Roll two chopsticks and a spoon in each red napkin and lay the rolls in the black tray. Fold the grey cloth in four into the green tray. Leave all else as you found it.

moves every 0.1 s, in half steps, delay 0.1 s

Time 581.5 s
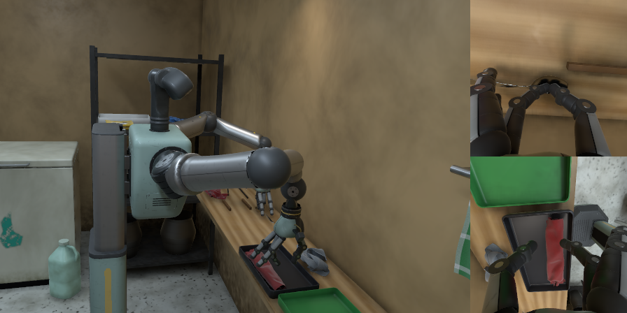C514 R551650531500600500405500469036t500472645i523600632m500526647r477602629e524561466 L540672704500600500470500595000t500509644i523415642m500496646r477413641e471573710

L489504552i500502501r500502501e491496505
L489504557e490504506
L487504560r500502501e490504506
L487502556r500502501e496502503
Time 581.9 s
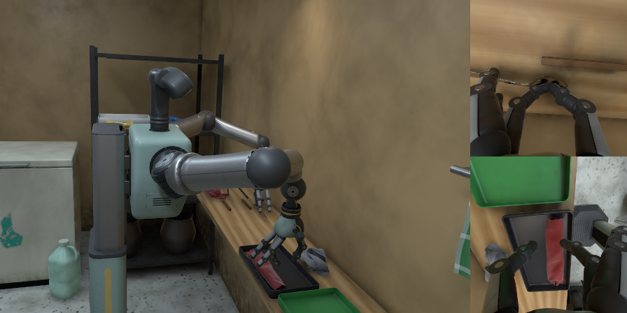C514 R551649531500600500405500469036t500472645i523600632m500526647r477602629e524561466 L538672714500600500470500595000t500509644i523417643m500496646r477415642e469573711

L489502546r500502501
L492502531r500502501
L494498517
L497488507
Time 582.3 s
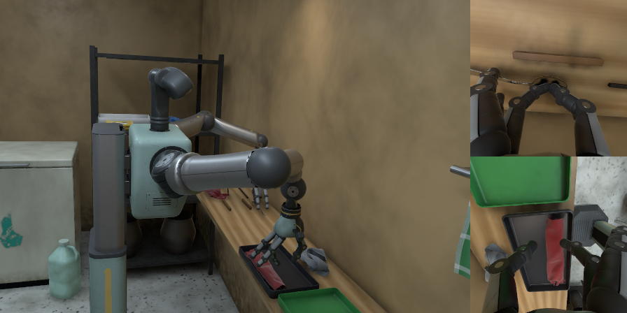C514 R551650532500600500405500469036t500472645i523600632m500526647r477602629e524561466 L537672723500600500469500595000t500509644i523417643m500496647r477417643e468573712

L500478500r500501500
L499472497500500500500m500508496
L499476497
L498488499
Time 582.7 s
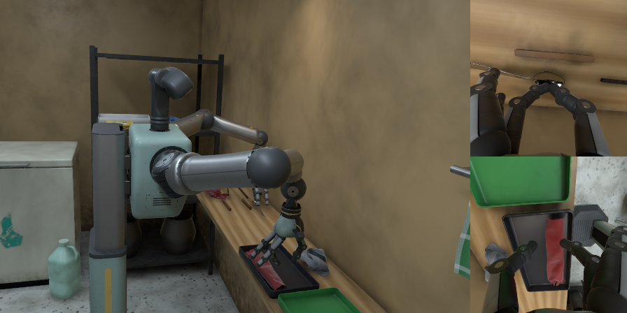C514 R551649532500600500405500469036t500472645i523600632m500526647r477602629e524561466 L536666723500600500469500595000t500509644i523417643m500496646r477418643e467571712

hold
Lt500496499i500501500m500506497
Lt500498499i500497498m500504498r500497498
L495500502500502500500i500495497r500494497
L489494508500508500500i500494497r500494497
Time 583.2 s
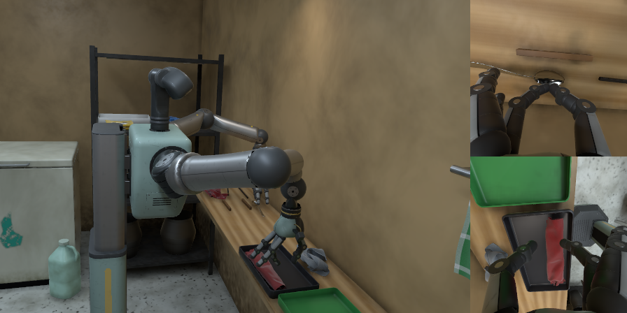C514 R551650532500600500405500469036t500472645i523600632m500526647r477602629e524561466 L536666723500600500470500595000t500509645i523417642m500495646r477417642e467570712

L482486516500516500500i500495497r500495497
L477482520500520500500m500504498
L474480523500522500500i500498499r500498499
L472478527500526500500i500498499
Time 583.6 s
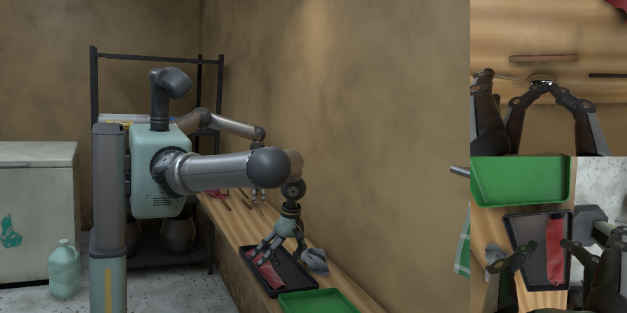C514 R551649532500600500405500469036t500472645i523600632m500526647r477602629e524561466 L532662728500600500484500599000t500510644i523411639m500495646r477410639e463568714

L469476528500528500500t500498499
L469476528500528500500
L466476530502528501500
L466476530502530501500e471480504
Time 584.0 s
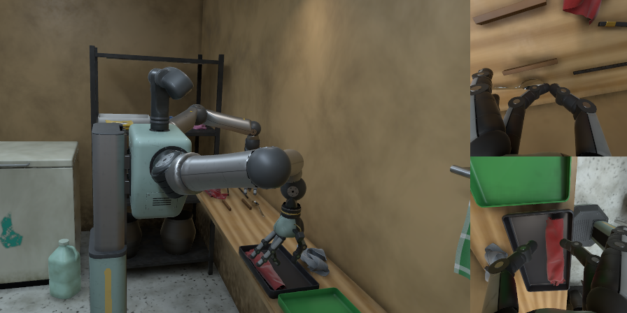C514 R551650532500600500405500469036t500472645i523600632m500526647r477602629e524561466 L526657734500600500503500600000t500510644i523409638m500495646r477410639e458566715

L467478528500530500500
L467482528500530500500
L466486526500530500500
L467490524502528501500
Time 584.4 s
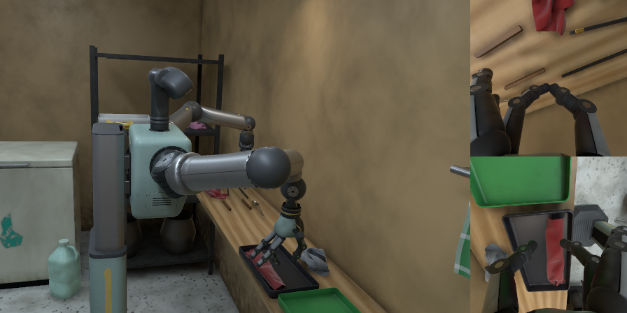C514 R551650532500600500405500469036t500472645i523600632m500526647r477602629e524561466 L519652740500600500526500597000t500510644i523409638m500495646r477410639e452563716

L467492522502528501500
L466496521500528500500t500498499
L462498520500530500500m500503498
L463498518501530498500
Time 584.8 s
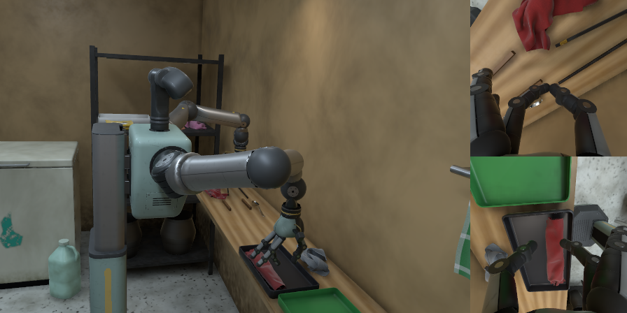C514 R551650532500600500405500469036t500472645i523600632m500526647r477602629e524561466 L512651745500600500546500589000t500510644i523409638m500496646r477410639e446563718

L460498519500530500500
L461498517502528501500
L462498515502528501500
L464500516500528500500e472498502
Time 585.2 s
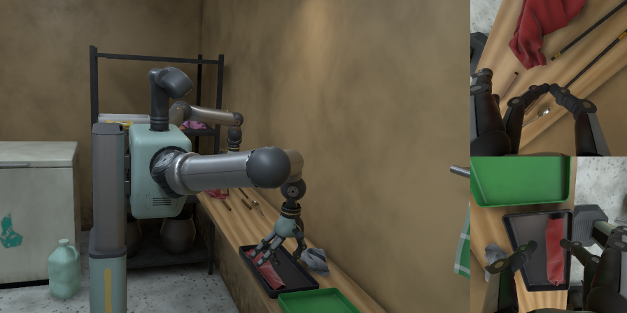C514 R551650532500600500405500469036t500472645i523600632m500526647r477602629e524561466 L502650750500600500567500574000t500510644i523409638m500495646r477410639e437564720

L466500515500524500500
L473500511500520500500
L480500506500516500500
L490500502
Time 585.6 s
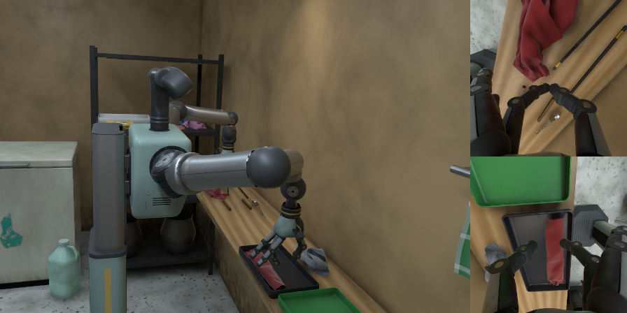C514 R551649532500600500405500469036t500472645i523600632m500526647r477602629e524561466 L497650753500600500578500563000t500510644i523409638m500495646r477410639e433564720

L496500500
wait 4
Lt500505502i500502501m500496502r500501501
Lt500524507i500506504m500477507r500506503
Lt500545507i500512506m500452506r500512506
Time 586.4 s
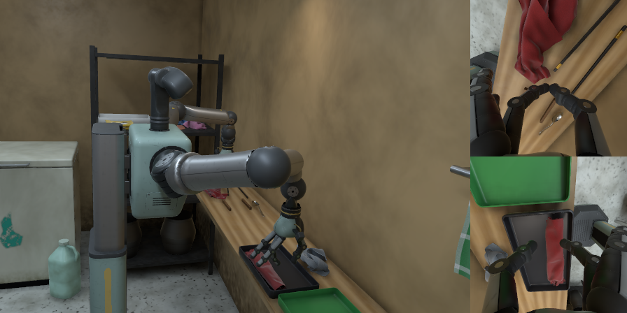C514 R551650532500600500405500469036t500472645i523600632m500526647r477602629e524561466 L496650753500600500579500562002t500512645i523411639m500493647r477410639e432565720

Lt500553501i500514507m500442500r500514506
Lt500543496i500511505m500458495r500510505
Lt500529494m500474494
Lt500517494m500487495
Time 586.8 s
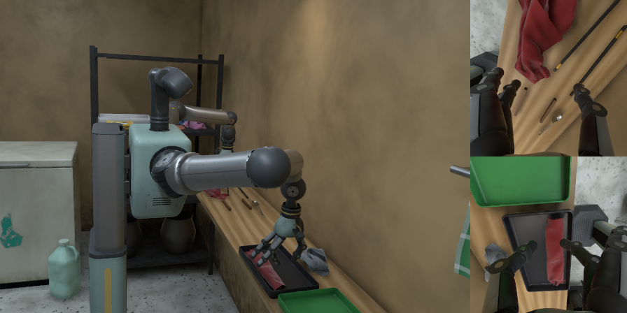C514 R551649532500600500405500469036t500472645i523600632m500526647r477602629e524561466 L496650753500600500579500562103t500559650i523423646m500439651r477423645e432565720

Lt500510496
Lt500503498i500502500m500498499r500502500
L498502499500496500500i500501500
L498504499500490500500t500496501i500502501m500502501r500503501
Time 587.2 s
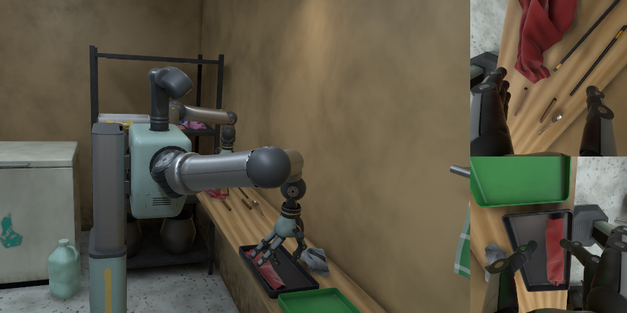C514 R551649532500600500405500469036t500472645i523600632m500526647r477602629e524561466 L496650753500600500579500562126t500574646i523427647m500426647r477427647e432565720

L499504497500486500500t500499500i500502500m500503500r500501500
L497504496500482500500t500497499i500505500m500504500r500504500
L497504496500480500500t500497499m500504499
L499504497500480500500t500497499i500504499m500504499r500504499
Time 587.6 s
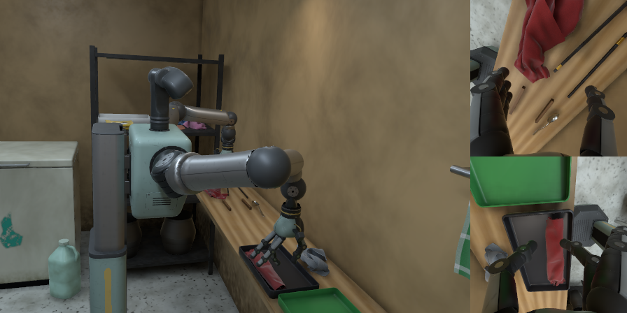C514 R551650532500600500405500469036t500472645i523600632m500526647r477602629e524561466 L496650753500600500572500569125t500572646i523430647m500430647r477429647e432565720

L499504497500478500500t500497500i500504500m500504500r500504500
L499504497500476500500t500497500i500504500m500505500r500504500
L497504496500474500500t500497500i500505500m500505500r500505500
L497504496500472500500t500496500m500505500
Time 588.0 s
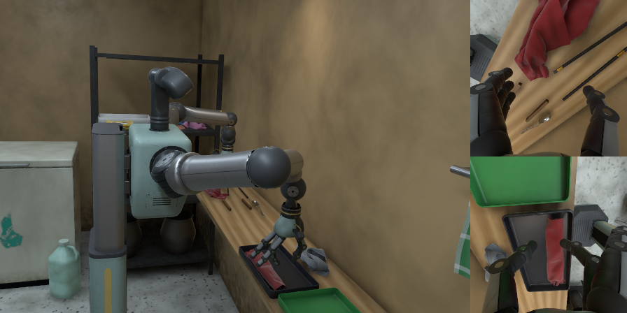C514 R551650532500600500405500469036t500472645i523600632m500526647r477602629e524561466 L496651752500600500559500581115t500568645i523435647m500435647r477435647e432566720

L499506497500472500500i500504500m500505500r500504500
L499506497500472500500t500496500i500505500m500505500r500504500
L499504497500472500500t500494500m500505500r500504500
L498506495500472500500t500496500i500505500m500505500r500504500
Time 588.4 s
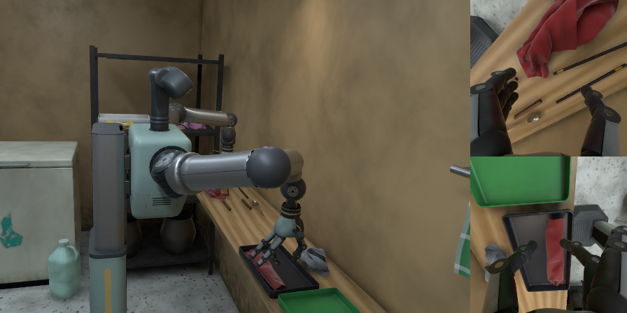C514 R551649532500600500405500469036t500472645i523600632m500526647r477602629e524561466 L496652752500600500541500591105t500564645i523441647m500442647r477440647e432567721

L498506495500470500500t500494499i500505500m500505500r500504500
L499506497500470500500t500497499i500505500m500504500r500504500e503498499
L499506497500472500500t500494500i500505500m500505500r500504500
L500506496500472500500t500497500i500505500m500504500r500505500
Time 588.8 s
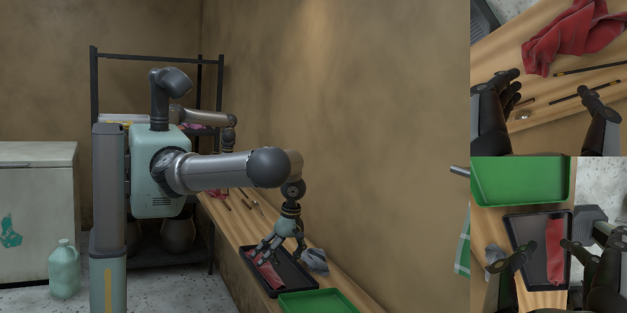C514 R551650532500600500405500469036t500472645i523600632m500526647r477602629e524561466 L496653752500600500516500599092t500557645i523447647m500448647r477446647e432568721

L498508495500474500500t500494500i500505500m500505500r500505500
L498508495501474498500t500496500i500505500m500504500r500505500
L499506497501476498500t500494500i500505500m500505500r500505500
L499506497500476500500t500496500i500505500m500505500r500505500
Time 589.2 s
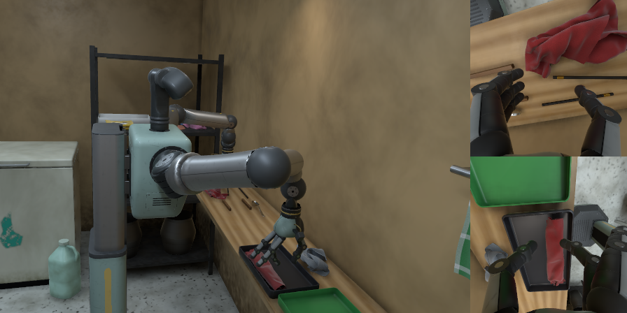C514 R551649532500600500405500469036t500472645i523600632m500526647r477602629e524561466 L496655751500600500496500600082t500553645i523453647m500453646r477451647e431569721

L500508496500478500500t500494500i500505500m500505500r500505500
L500510496500480500500t500496500i500504500m500505500r500505500
L499510497498482499500t500494500i500505500m500505500r500505500
L499508497498484499500t500496500i500504500m500504500r500505500
